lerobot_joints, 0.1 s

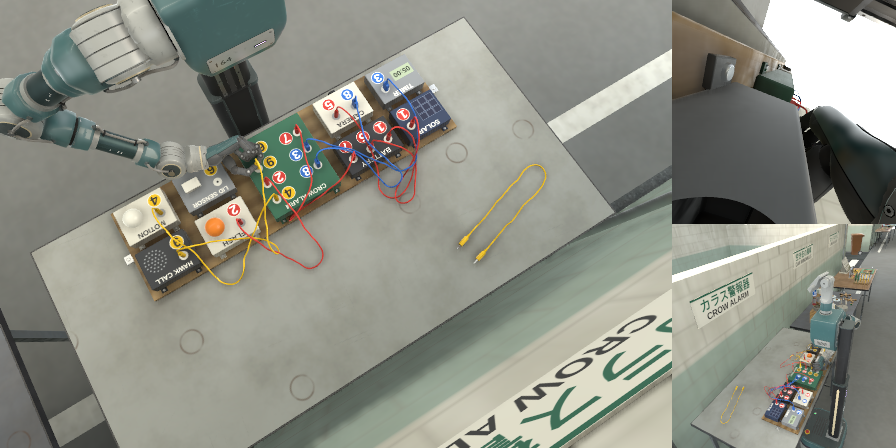R joints -38 49 -39 109 -23 32 -53, 159 -41 58, 80 52 -31, -52 85 8, 0, tips 13 36 106, 19 55 108, 7 45 63, -10 43 55, -22 42 51. Torso joints 870. Base. Camera 630 -91 1187, -20 12 -97, 50 86 0
{"j1.pos": -38.0, "j2.pos": 49.5, "j3.pos": -38.7, "j4.pos": 108.5, "j5.pos": -23.0, "j6.pos": 31.7, "j7.pos": -53.0, "grip.pos": 0, "thumb_x.pos": 13.0, "thumb_y.pos": 36.2, "thumb_z.pos": 105.5, "index_x.pos": 18.9, "index_y.pos": 55.0, "index_z.pos": 108.4, "middle_x.pos": 6.7, "middle_y.pos": 44.8, "middle_z.pos": 62.5, "ring_x.pos": -9.9, "ring_y.pos": 43.4, "ring_z.pos": 55.5, "little_x.pos": -21.8, "little_y.pos": 41.7, "little_z.pos": 50.8, "t1.pos": 869.8, "forward.pos": 0.0, "left.pos": 0.0, "turn_left.pos": 0.0}

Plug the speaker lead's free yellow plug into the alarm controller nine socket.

{"j1.pos": -37.7, "j2.pos": 49.1, "j3.pos": -38.9, "j4.pos": 107.5, "j5.pos": -23.1, "j6.pos": 31.9, "j7.pos": -53.1, "grip.pos": 0, "thumb_x.pos": 21.0, "thumb_y.pos": 59.4, "thumb_z.pos": 89.6, "index_x.pos": 23.9, "index_y.pos": 32.0, "index_z.pos": 90.3, "middle_x.pos": 6.7, "middle_y.pos": 44.9, "middle_z.pos": 63.3, "ring_x.pos": -10.0, "ring_y.pos": 43.6, "ring_z.pos": 55.1, "little_x.pos": -21.1, "little_y.pos": 41.4, "little_z.pos": 51.6, "t1.pos": 869.6, "forward.pos": 0.0, "left.pos": 0.0, "turn_left.pos": 0.0}
